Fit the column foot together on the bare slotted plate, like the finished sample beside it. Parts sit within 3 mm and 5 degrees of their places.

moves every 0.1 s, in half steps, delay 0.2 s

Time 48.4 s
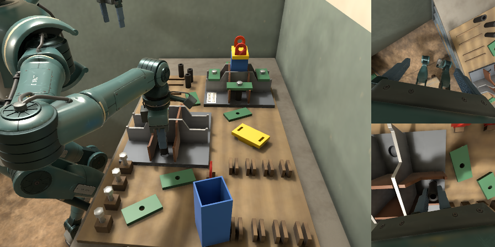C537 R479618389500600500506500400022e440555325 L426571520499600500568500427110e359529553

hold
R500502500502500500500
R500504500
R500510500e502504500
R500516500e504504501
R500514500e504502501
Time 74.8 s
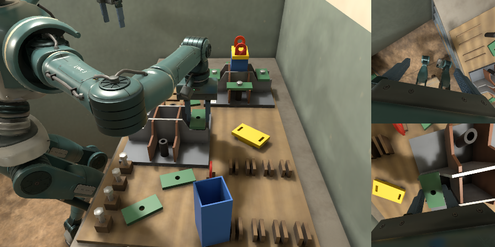C537 R505614409501600500401501511044e470555343 L426571520499600500568500427110e359529553

R500506500
R498502500
R498500500
hold
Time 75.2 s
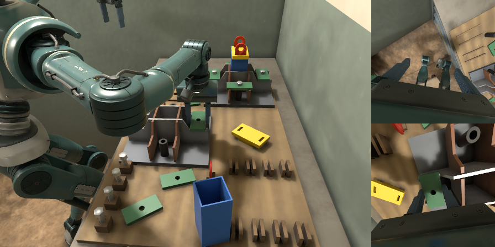C537 R505616409501600500401501511044e470555343 L426571520499600500568500427110e359529553

hold
R500502500500500498515
hold
R500502500500500500500
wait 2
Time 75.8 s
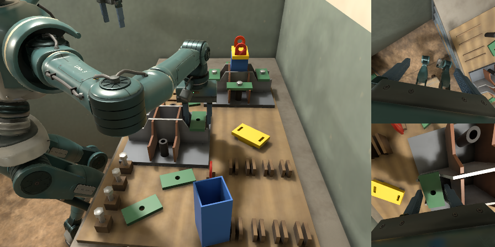C537 R505616409502600500401502511058e470555343 L426571520499600500568500427110e359529553

hold
R500484500
R500464498
R496442489500508500500
R490434473500522500504
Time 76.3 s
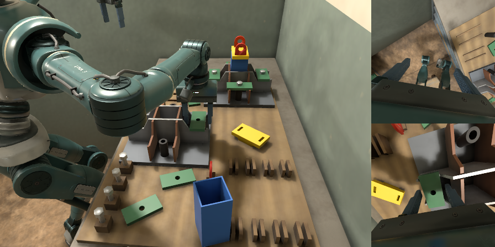C537 R505615409501600500401501511059e470555343 L426571520499600500568500427110e359529553

R477452441500548500500e451504461 Le502500500
R464480407500576500500e420510441
R457498382500596502500e389510432
R453502373500604502500e374506437
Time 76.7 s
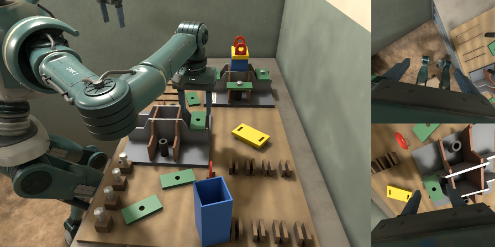C537 R502603403502600500404502529063e465555338 L426571520499600500568500427110e359529553

R454502381500600502500e380504454
R460508396498588500500e391502466
R472534428498560500500e423504484
R486562462500532500500e458504493 Le500500500
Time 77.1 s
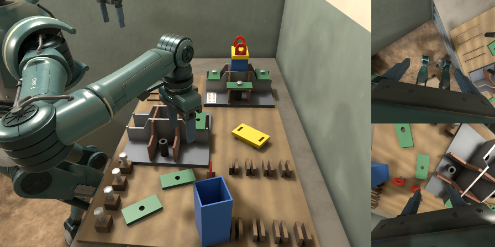C537 R492603375500600500455500589063e434556324 L426571520499600500568500427110e359529553

R497584486500512500500e485504499
R501590496e502502500 Le500502500
R500570500e509500502
R500544500500500500500e506500501 Le500500502
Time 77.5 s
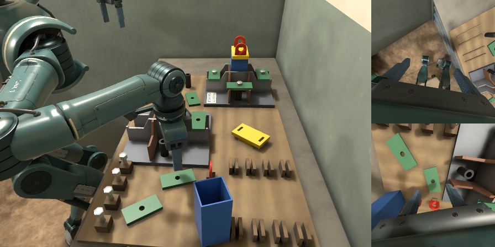C537 R489615367500600500476500597063e428557323 L426571520499600500568500427110e359529553

R500522500
hold
hold
hold
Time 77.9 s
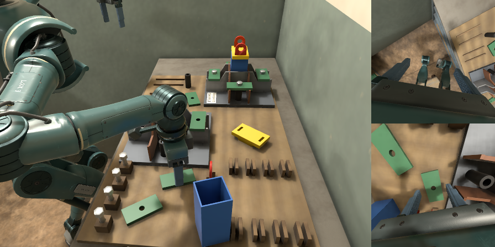C537 R489626367500600499476501597063e429557323 L426571520499600500568500427110e359529554

R502512502
R502524502
R502528502
R500524500500500500460
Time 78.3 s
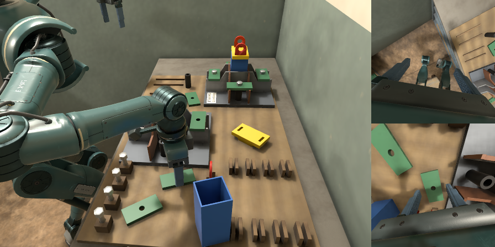C537 R489627367500600499476501597063e430557323 L426571520499600500568500427110e360529554

R500514500502500500460
R500506500500500500460
R500502500500500498460
R500500500500500500460
